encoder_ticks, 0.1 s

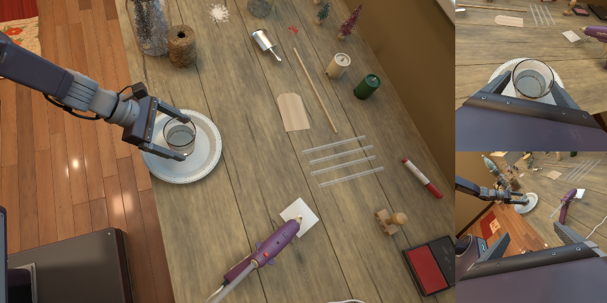R joints 29 22 97 51 83 78, 444 -167 1020, 21 77 -61, 86 -44 -26, 110. L joints 24 41 117 115 34 28, 552 259 816, 69 -25 -67, -34 -94 0, 97. Torso joints 551. Camera 527 -42 1477, 18 33 -93, 96 -28 9
2375,2298,3149,2631,2988,2937,110,2320,2513,3376,3354,2438,2367,97,551

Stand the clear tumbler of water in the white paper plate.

2375,2298,3149,2631,2988,2937,110,2319,2513,3376,3357,2438,2363,98,551
